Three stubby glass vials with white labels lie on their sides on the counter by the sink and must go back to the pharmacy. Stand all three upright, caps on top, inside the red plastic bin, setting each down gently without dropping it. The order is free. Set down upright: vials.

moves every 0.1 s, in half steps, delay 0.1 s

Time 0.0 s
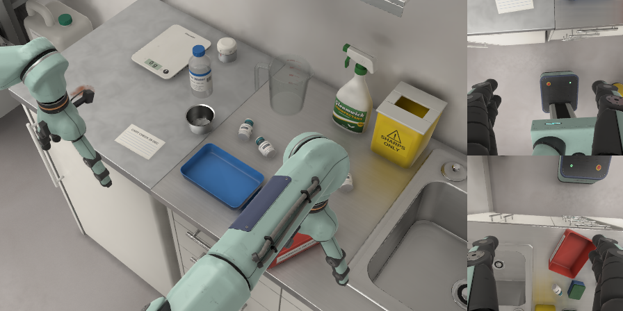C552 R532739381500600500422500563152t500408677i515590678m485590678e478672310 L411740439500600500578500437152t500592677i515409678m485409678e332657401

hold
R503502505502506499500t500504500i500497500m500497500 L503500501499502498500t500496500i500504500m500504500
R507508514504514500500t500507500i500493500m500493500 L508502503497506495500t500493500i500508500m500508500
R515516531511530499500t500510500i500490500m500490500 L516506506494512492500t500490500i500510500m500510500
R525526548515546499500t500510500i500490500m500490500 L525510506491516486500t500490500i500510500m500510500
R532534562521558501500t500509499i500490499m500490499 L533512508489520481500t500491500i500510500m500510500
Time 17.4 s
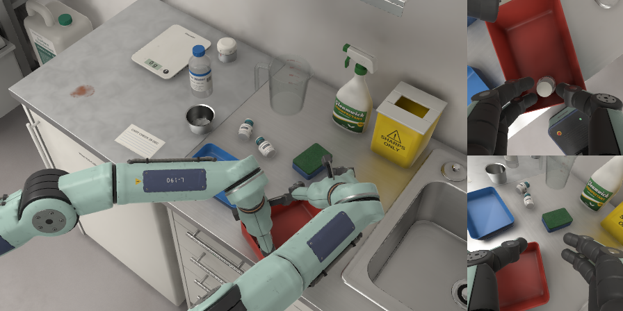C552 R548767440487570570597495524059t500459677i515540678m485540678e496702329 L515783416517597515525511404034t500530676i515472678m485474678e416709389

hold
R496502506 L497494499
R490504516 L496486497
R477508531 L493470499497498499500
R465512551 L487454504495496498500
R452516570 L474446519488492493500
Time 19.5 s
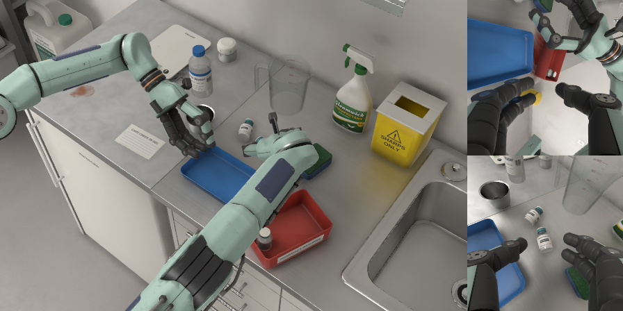C552 R521776479487570570597495523059t500458677i515540678m485540678e484713356 L479758463560556443554419477033t500529676i515473678m485473678e371710444

hold
R501502502
R500508504
R497518508
R496532515
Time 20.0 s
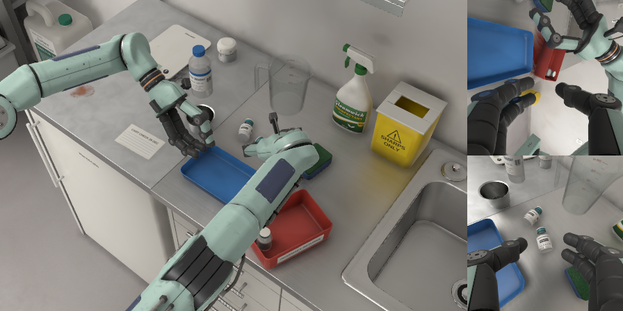C552 R522776479487570570597495524059t500458677i515540678m485540678e484713357 L479758463560556443554419477033t500529676i515473678m485473678e371710445

R496542520
R496548524
R496548524500498500500
R496542520
R499532516
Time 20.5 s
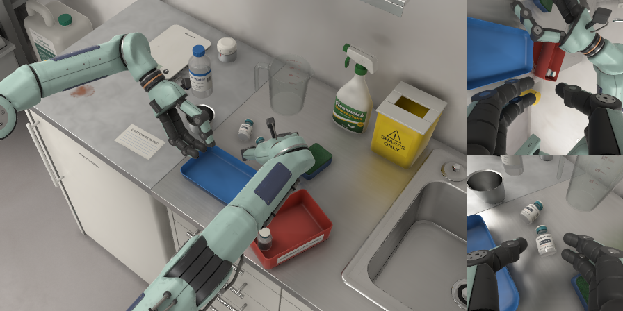C552 R520787485486571569597495524059t500458677i515540678m485540678e483724362 L479758463560556443554419477033t500529676i515473678m485473678e371710445

R499520512
R497514508
R499506503
hold
L500500500
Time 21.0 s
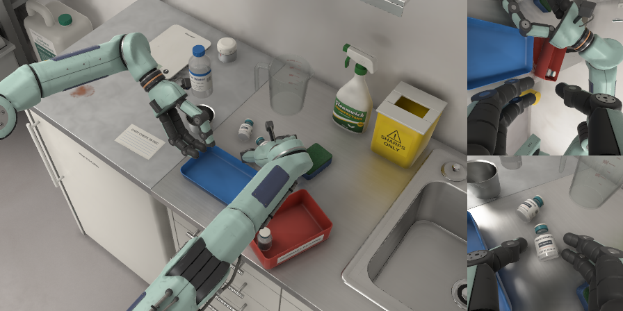C552 R520793487486571569597495525059t500458677i515540678m485540678e482730365 L479758463560556443554419477033t500529676i515473678m485473678e371710445

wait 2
Rt500504500i500497500m500496500 Lt500502500i500498500m500498500
Rt500505500i500495500m500495500
Rt500505500m500495500
Rt500505500i500495500m500495500
Rt500505500i500495500m500495500
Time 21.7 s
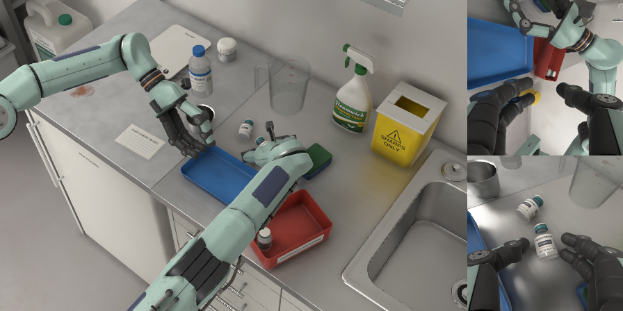C552 R520793487486571570597495524050t500463677i515536678m485537678e482730365 L479758463560556443554419477037t500531676i515471678m485471678e371710445

Rt500505500i500495500m500495500
Rt500505500i500496500m500495500
Rt500505500i500496500m500494500
Rt500505500i500496500
Rt500505500i500496500m500494500
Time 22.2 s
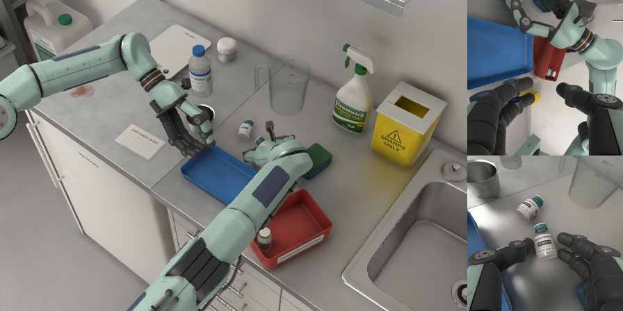C552 R520793487486571570597495524037t500471677i515529678m485532679e482730365 L479758463560556443554419477037t500531676i515471678m485471678e371710445

Rt500501500i500496501m500499500
Ri500496500
Rt500499499i500495500m500499499
Ri500494500
Ri500495500
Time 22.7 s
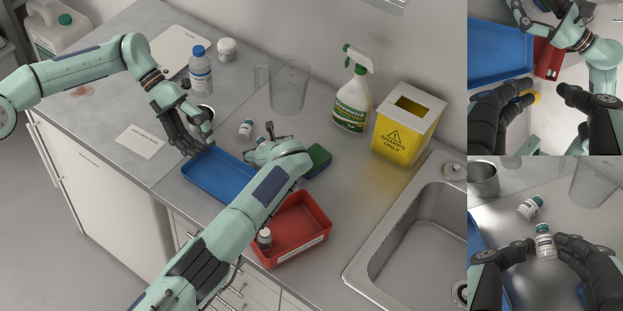C552 R520793487486571570597495524033t500472677i515523678m485532678e482730365 L479758463560556443554419477037t500531676i515471678m485471678e371710445

Ri500499500m500499500
Rt500505499i500498499m500496499
Rt500510498i500495498m500493499
Rt500512497i500492497m500490498
Ri500491497
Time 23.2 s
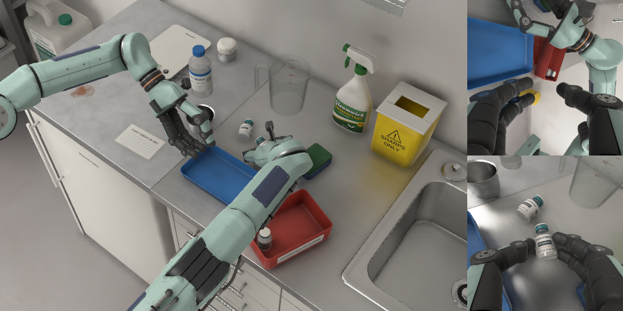C552 R520793487486571570597495525030t500474676i515521678m485531678e482730365 L479758463560556443554419477037t500531676i515471678m485471678e371710445

R499496498t500511497i500490497m500490498
R501486493
R501468484t500509497i500492497m500492498
R503450474t500507498i500494498m500494499
R494442461503498505500t500508497
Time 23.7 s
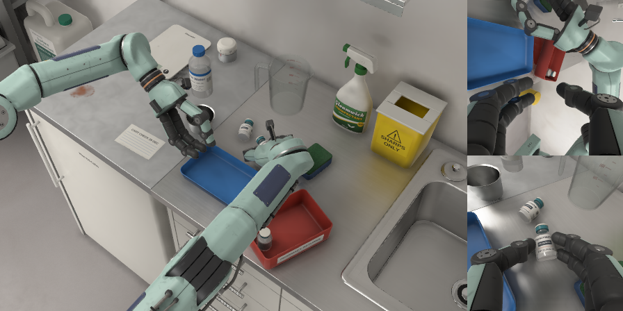C552 R520789485486571569597495524028t500474676i515520678m485529678e483726363 L479758463560556442554419477037t500531676i515471678m485471678e371710445

R482440444505494515500
R468446429508490525500t500509497m500493498
R450456415509486533500t500510497i500493498m500492498
R435468407513484540500t500511496i500492497m500491497
R428474402516482546500e558490392
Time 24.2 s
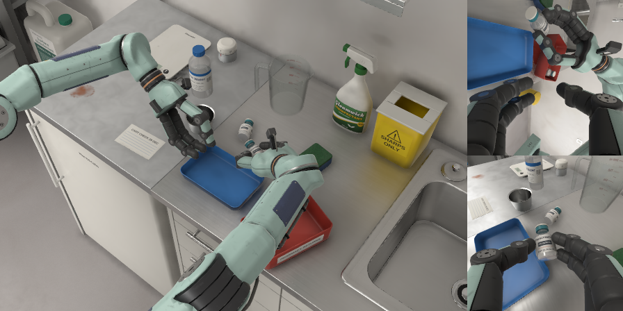C552 R511775468468561572594512531028t500474676i515520678m485529678e491709346 L479758463560556442554419477037t500531676i515471678m485471678e371710445

R430476405517482545500i500491497m500491498 Le495504504
R437478417516484541500
R449484436511486532500
R465490455509490522500
R481494474507494514500
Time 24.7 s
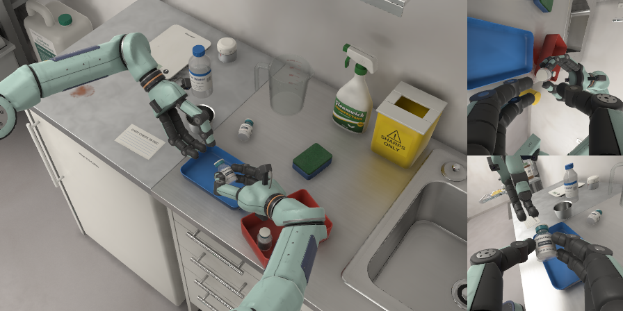C552 R495769447443537573581536545028t500474676i515519678m485529678e502708322 L479758463560556443554419477037t500531676i515471678m485471678e370711445

hold
R497500499
R498500501498498501500
hold
hold
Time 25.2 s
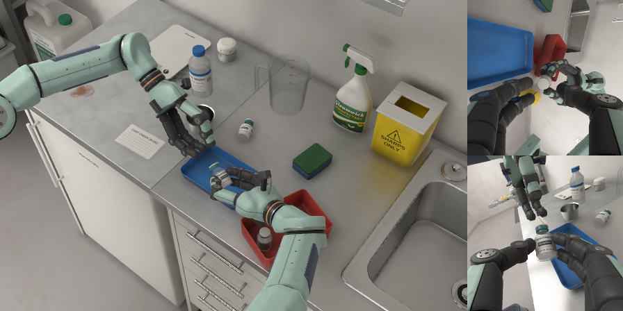C552 R493769445440533572579539548028t500474676i515519678m485529678e504709319 L479758463560556443554419477037t500531676i515471678m485471678e370711445

L502504495504498494500
L503508488508494489500
L501512479514492484500
L503514474517492481500
L507518472519490480500
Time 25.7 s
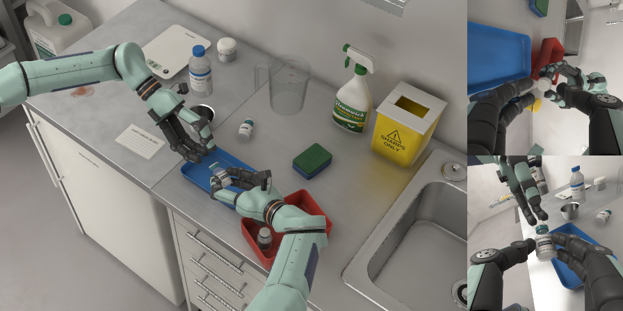C552 R493769445439533572579539548028t500474676i515519678m485529678e504709319 L480760460567554449547416473037t500531676i515471678m485471678e364705445

L513520472519490480500
L514520473516492483500
L515518480511494490500
L514512487505496496500
L512508492
